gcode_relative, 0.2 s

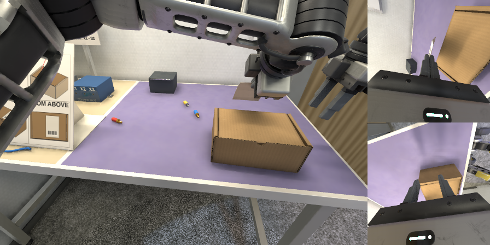R 583 -183 138, 0 22 -98, -98 -17 -4, 47. L 545 -17 198, 77 12 -62, -61 -10 -78, 0. Base. Head 18 34. Camera 124 28 347, 78 26 -56, 31 -95 0

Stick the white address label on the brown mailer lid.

T2 G91 G1 X-16.8 Y-29.5 Z3.2 A-0.3 B1.1 C0.1 S0.0
